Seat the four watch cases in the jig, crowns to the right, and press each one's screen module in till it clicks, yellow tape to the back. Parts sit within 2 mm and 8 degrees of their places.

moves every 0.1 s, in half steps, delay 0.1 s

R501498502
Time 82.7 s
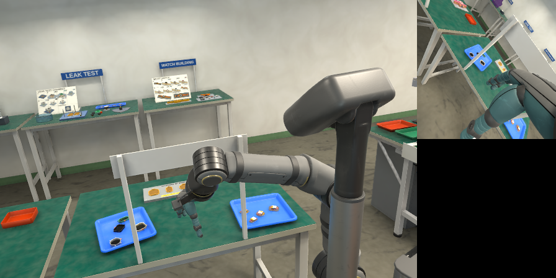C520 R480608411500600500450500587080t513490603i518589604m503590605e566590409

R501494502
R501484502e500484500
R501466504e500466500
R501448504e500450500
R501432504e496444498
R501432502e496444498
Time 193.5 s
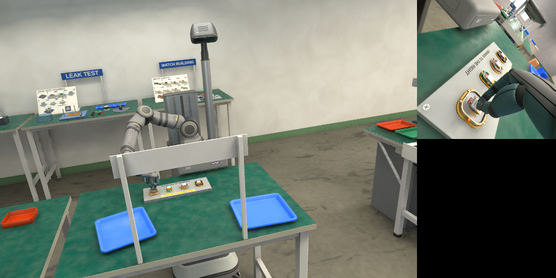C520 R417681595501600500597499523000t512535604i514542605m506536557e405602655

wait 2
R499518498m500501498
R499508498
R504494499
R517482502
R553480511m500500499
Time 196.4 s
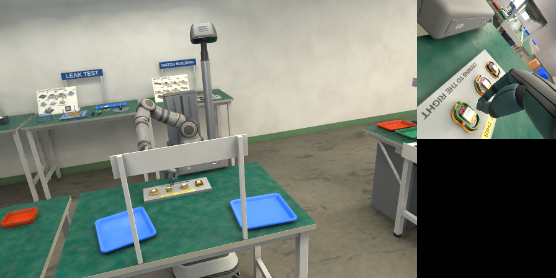C520 R442679601500600500597500523000t512535604i514542605m506538553e409593659

R564512515
R535520508
R511526501t501505499i501496499
R503528500t501503499i501497499m500499502
R499526498i501498499m500499503
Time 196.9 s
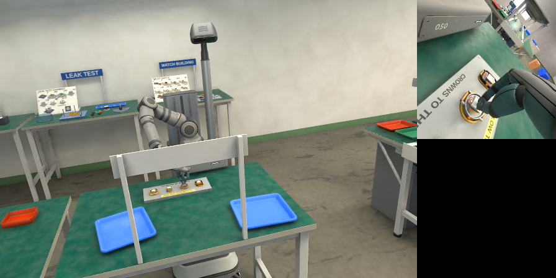C520 R455681604500600500597500523000t512534604i514542605m506538553e411591657

R500528500t501507498i501494498
R499526498t501508497i501493497m500500501
Rt501509498m500500499
Rm500500498
hold
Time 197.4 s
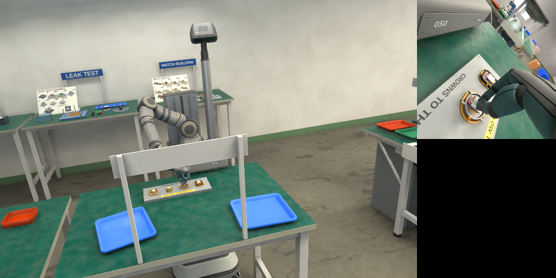C520 R455681604500600500597500523000t512534604i514542605m506537555e411591656

hold
R499516498
R500506500
R506494501
R518482503m500501499
R553480511
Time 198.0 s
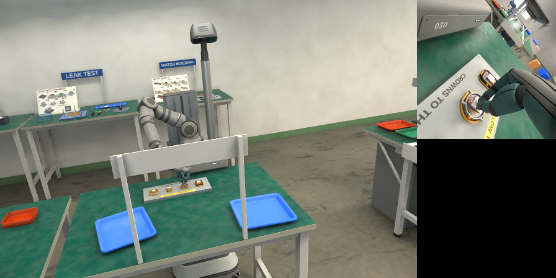C520 R455681604500600500597500523000t512535604i514543605m506537553e411591657

R588484519
R604496524
R596504523
R564512515
R533520509
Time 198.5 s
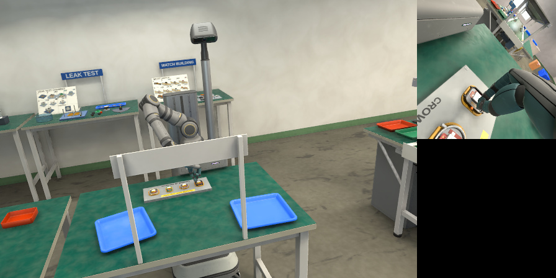C520 R470679607500600500597500523000t512535604i514543605m506538552e415587655

R513526503t501504499i500496499
R503528500t501503499i500497499m500499502
R500526500t501505498i500495498m500499503
R499528498t502507498i502491497
Rt502505498i502491497
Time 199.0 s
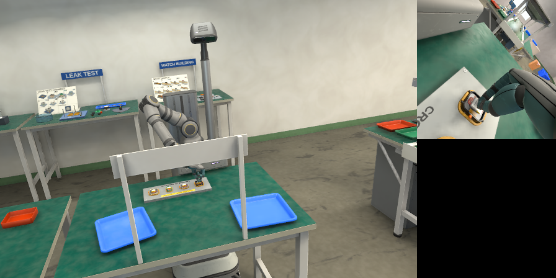C520 R474681608500600499597500523000t512536604i514545606m506537554e415588652

hold
Rt502505498i501490496
Rt502506498i501489496m500500499
Rm500500498
hold
R500520497t502502500i501493498m500500499
R500510497t501486503i499511501m500499503
R500486500t501467503i498530501m500499507
R500454503t501460501i499532500m500500508
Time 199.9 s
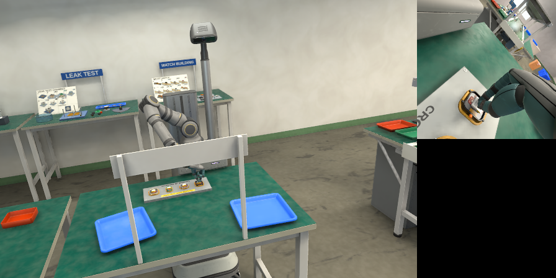C520 R474682608500600500597500523000t512537603i514545606m506537554e415588651

R496422514t501458499i499534497
R489398532t500480498i500518497
R488392543t500494499
R488392546i500504498
R492406538t500502500
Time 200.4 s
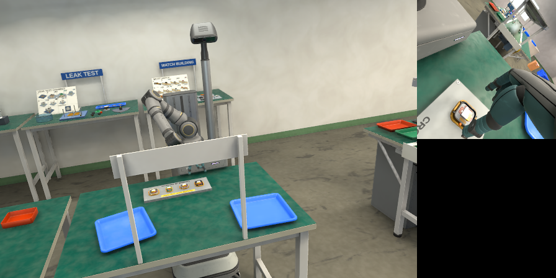C520 R473668612500600499597500523050t513495604i513578607m506537562e418581664

R493428523
R496454511
hold
R500490500
hold
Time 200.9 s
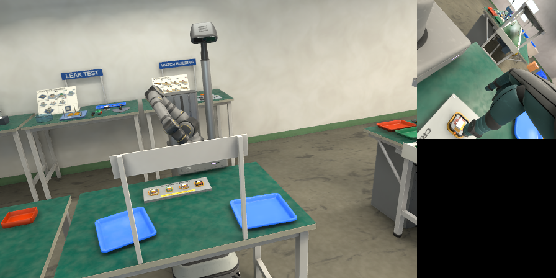C520 R472654617500600499597500523048t513497604i513578607m506537562e420579676

hold
hold
hold
hold
hold
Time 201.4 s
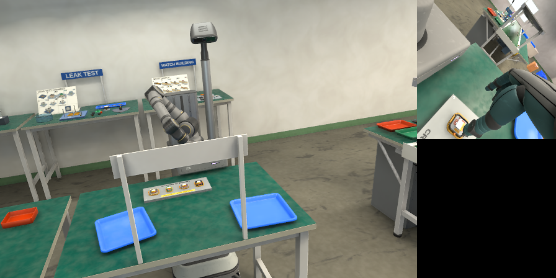C520 R472653617500600500597500523048t513497604i513578607m506537562e420579676

hold
hold
hold
hold
hold
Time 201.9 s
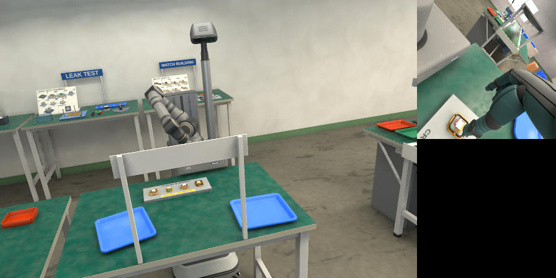C520 R472653617500600500597500523048t513497604i513578607m506537562e420579676

done
